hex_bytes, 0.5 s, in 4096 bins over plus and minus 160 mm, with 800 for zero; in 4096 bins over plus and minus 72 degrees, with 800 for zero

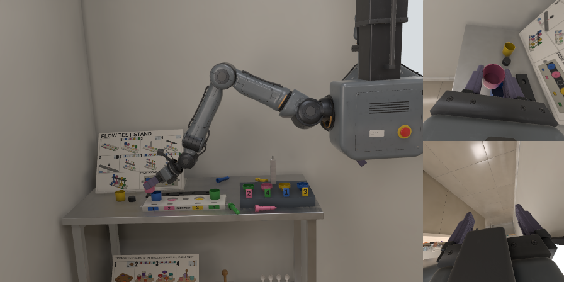R 607 459 1666, 57 81 -10, 16 0 99, 94. L -287 506 1621, -83 53 20, 23 -1 97, 43. Camera 606, -1 20 98, 100 5 0

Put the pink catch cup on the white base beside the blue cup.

8008008008008008000004CB9995A679D8018429A3
